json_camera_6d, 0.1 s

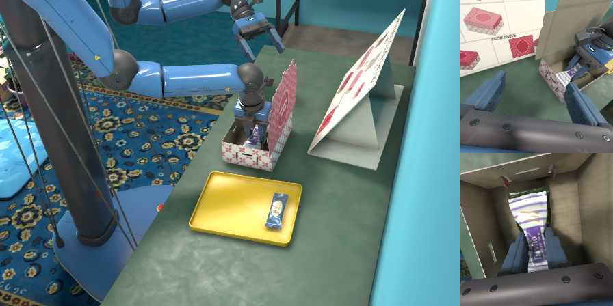R 76 -54 1441, 13 60 79, 93 20 -30, 29. L 108 -295 1501, 47 86 -21, -85 38 -36, 94. Base. Camera 956, -5 -75 -66
{"right": {"position": [0.076, -0.054, 1.441], "rotation": [0.341, -0.776, 0.531, 0.932, 0.203, -0.301], "gripper": 0.029}, "left": {"position": [0.108, -0.295, 1.501], "rotation": [0.228, -0.347, -0.910, -0.854, 0.378, -0.358], "gripper": 0.094}, "base": [0.000, 0.000, 0.000]}

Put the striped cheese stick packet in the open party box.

{"right": {"position": [0.076, -0.053, 1.443], "rotation": [0.333, -0.777, 0.534, 0.935, 0.198, -0.295], "gripper": 0.059}, "left": {"position": [0.107, -0.295, 1.501], "rotation": [0.228, -0.347, -0.910, -0.854, 0.378, -0.358], "gripper": 0.094}, "base": [0.000, 0.000, 0.000]}
